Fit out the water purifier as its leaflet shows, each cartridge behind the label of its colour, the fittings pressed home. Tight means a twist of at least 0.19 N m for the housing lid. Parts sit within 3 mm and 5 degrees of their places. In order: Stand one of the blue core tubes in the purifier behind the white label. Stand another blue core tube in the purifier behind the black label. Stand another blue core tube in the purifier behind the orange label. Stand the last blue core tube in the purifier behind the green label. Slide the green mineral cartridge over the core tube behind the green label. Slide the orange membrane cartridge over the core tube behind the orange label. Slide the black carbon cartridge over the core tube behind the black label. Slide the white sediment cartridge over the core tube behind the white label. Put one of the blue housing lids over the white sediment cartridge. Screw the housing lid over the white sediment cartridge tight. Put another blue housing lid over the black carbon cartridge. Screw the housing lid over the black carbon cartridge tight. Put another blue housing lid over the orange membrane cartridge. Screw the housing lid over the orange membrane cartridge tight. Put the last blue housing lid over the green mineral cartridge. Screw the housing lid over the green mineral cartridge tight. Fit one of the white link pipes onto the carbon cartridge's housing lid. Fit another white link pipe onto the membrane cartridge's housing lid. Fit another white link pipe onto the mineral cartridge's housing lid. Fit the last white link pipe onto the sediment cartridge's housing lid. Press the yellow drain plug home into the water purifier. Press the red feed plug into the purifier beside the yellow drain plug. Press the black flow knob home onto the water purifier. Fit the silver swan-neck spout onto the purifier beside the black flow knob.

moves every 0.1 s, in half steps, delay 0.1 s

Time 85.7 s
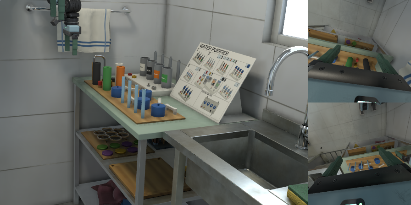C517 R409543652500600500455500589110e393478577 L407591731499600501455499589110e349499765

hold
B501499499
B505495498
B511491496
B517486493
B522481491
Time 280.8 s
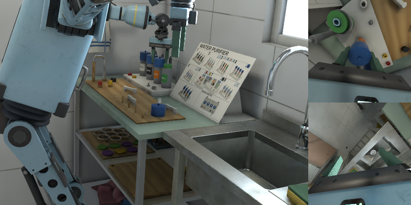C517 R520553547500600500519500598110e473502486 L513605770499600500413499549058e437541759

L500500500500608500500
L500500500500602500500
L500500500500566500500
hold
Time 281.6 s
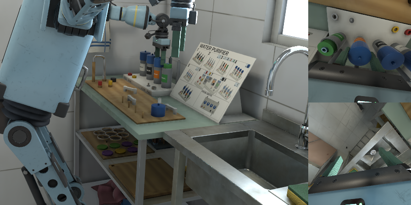C517 R520553547500600500519500598110e473502486 L514605770499600500461500592060e438541759

hold
hold
hold
hold
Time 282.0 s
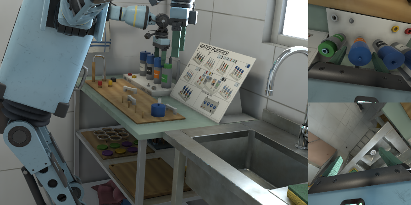C517 R520553547500600500519500598110e473502486 L514605770499600500463500593076e438541759

L501480502
L500458500
L501436496e497472503
L499426485500498500504
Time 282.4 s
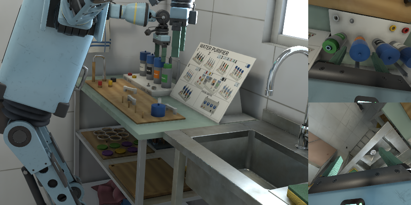C517 R520553547500600500519500598110e473502486 L514597770499600500463500593076e437538759

L501432455500488500500
L500452423501474502500
L500474404500454500500
L501492396498434501500
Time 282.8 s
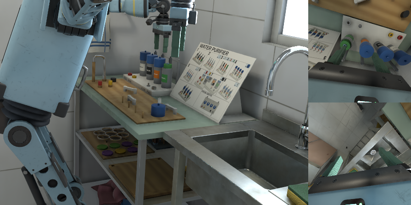C517 R520553547500600500519500598110e473502486 L513586755500600501446499584080e436535760

L499506396498424501500
L500512400498420501500
L501516402497418499500e521502493
L501516404497416499500
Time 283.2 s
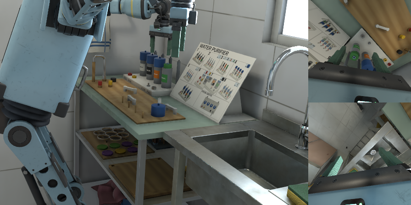C517 R520553547500600500519500598110e473502486 L513588733500600500408500540080e439536758

L500516406500416500500
L500518406498416501500
L501516408498416501500
L501518408500416500500
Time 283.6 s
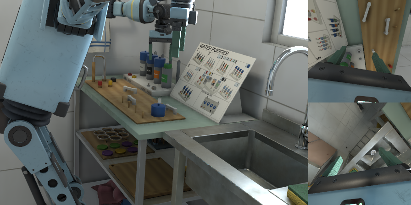C517 R520553547500600500519500598110e473501486 L512592713500600500402500478080e447539755

L501518408500416500500e547510477
L499518409499414498500
L500516406499414498500
L500518404498416501500
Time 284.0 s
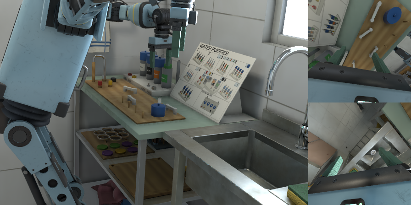C517 R520553547500600500519500598110e473501486 L512595693500600501435501424080e458542749

L501522402498416501500
L501528397500416500500
L500536387500414500500
L500550389500426500500e560538430
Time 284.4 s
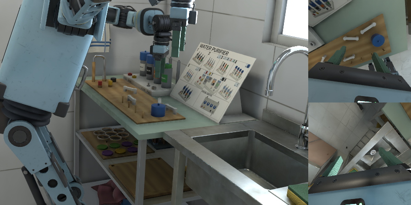C517 R520553547500600500519500598110e473501486 L511601670500600500493500400080e471549736

L499566403500450500500e546542432
L500570430499472498500e528544447
L500562464e509536471
L498548490
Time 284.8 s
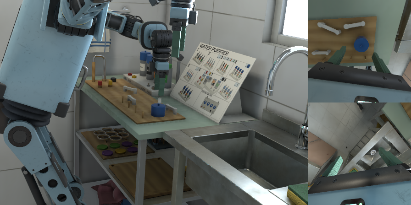C517 R520553547500600500519500598110e473502486 L511616654500600501518501402080e478558724

L500526500498500501500
L500514500
L502506499500500500500
L500502500
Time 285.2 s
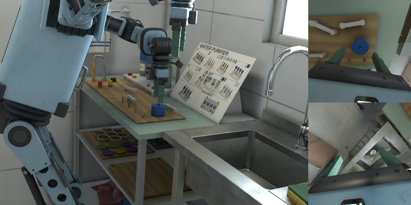C517 R520553547500600500519500598110e473502486 L511620654500600500518500402080e477560724

hold
hold
hold
L502512499
L504526501499498498500
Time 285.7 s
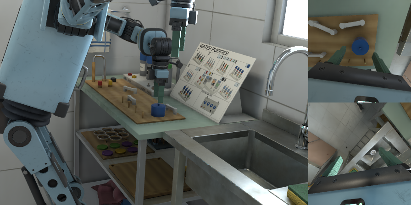C517 R520553547500600500519500598110e473502486 L511620654500600500518500402080e477560724

L504540501
L503544501
L502538499
L499526498
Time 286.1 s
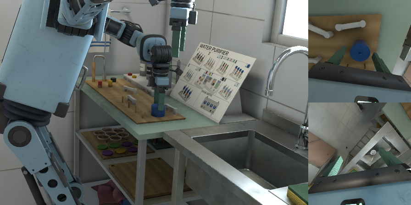C517 R520553547500600500519500598110e473502486 L511629654500600500519500402080e476564723

L502516499
L500510500
hold
L500502500
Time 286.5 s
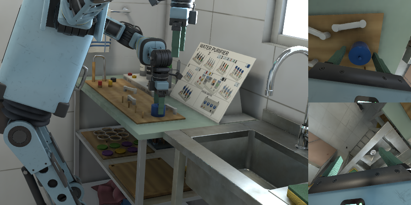C517 R520553547500600500519500598110e473502486 L511631654500600500519500402080e476565722

L500500500500500500460
L500500500500500500460
L500500500500500500460
L500500500500500500460
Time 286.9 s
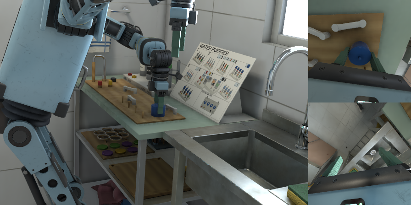C517 R520553547500600500519500598110e473502486 L512632654500600500519500402058e476565722

L500500500500500500490
L500500500500500500490
L500500500500500500490
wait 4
L500482500
L500462506
L502438525500494500500
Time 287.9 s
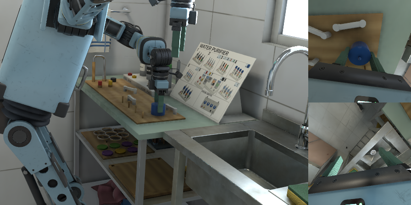C517 R520553547500600500519500598110e473502486 L512628654501600500519500402058e476564723

L505424549500484500500
L506422576498462501500
L507428597499440503500e460458566
L509440607501426502500e453462564
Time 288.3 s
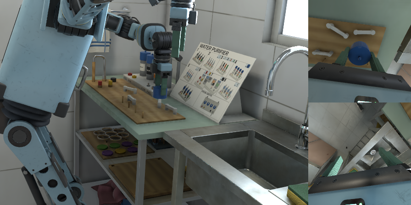C517 R520553547500600500519500598110e473502486 L513611670500600499545499411058e470555735

L510448609500418500500e448470557
L509456607500412500500e447476549
L509462603500412500500e451478541
L509464601500412500500e455478535
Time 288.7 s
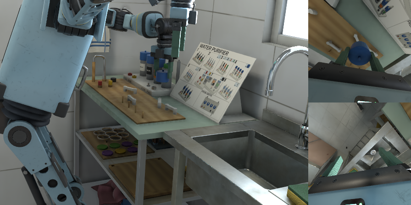C517 R520553547500600500519500598110e473502486 L516601693501600500590499456058e459549746

L509464601500412500500
L509464601500412500500
L509464601498412501500
L510462605498414501500
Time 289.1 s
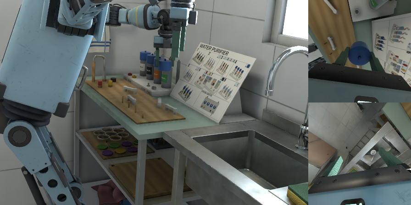C517 R520553547500600500519500598110e473502486 L519594715500600499598500521058e450545753

L511462609500414500500
L511464613501416502500
L508470612500424500500
L508484599502448499500
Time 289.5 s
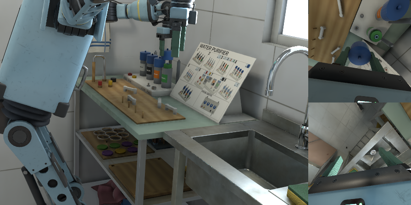C517 R520553547500600500519500598110e473502486 L521586739500600499567501574058e446542755

L507502578502472499500
L506520545500488500500
L502532518
L501528504
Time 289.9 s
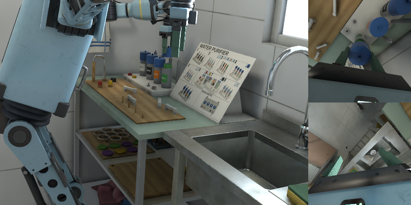C517 R520553547500600500519500598110e473502486 L523589751500600499556501583058e445542755

L500516500
L500506500
hold
hold
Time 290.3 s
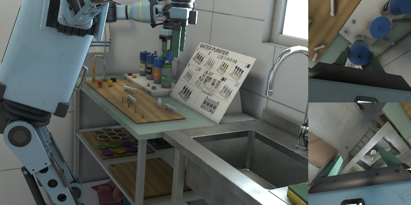C517 R520553547500600500519500598110e473502486 L523591751500600499556500583058e445543755

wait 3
L501514497504496499500e496498501
L501528496508490497500
L500536494511486496500
L500536494511486496500
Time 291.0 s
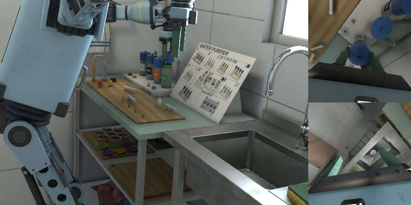C517 R520553547500600500519500598110e473502486 L523595750502600503552496585058e444544756

L499528498
L500522500503498501500
L500516500
L500510500
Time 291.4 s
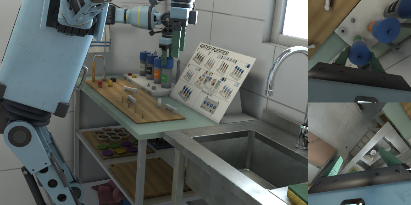C517 R520553547500600500519500598110e473502486 L523601750502600508548492587058e445546755

L501506502
L501506504
L503506508
L503508509
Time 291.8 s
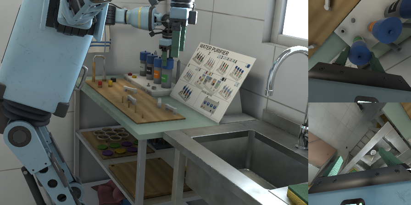C517 R520553547500600500519500598110e473502486 L523602750502600508548492587058e445546755

L504508505496500499500
L504508505492500503500
L503508503491500503500
L503508501492500503500
